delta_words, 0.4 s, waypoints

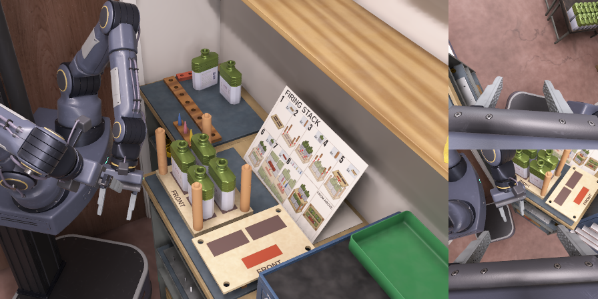R -275 860 846, 21 84 50, 93 0 -38, 110. L -276 1100 960, -19 84 -51, -98 -20 5, 66. Base. Camera 1300, 1 67 74, 100 -1 0

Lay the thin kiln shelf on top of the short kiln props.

R right 0 tipaway 0 L right 33 down 39 near 112 tipnear 13 ccw 36 tipleft 15 B500500500
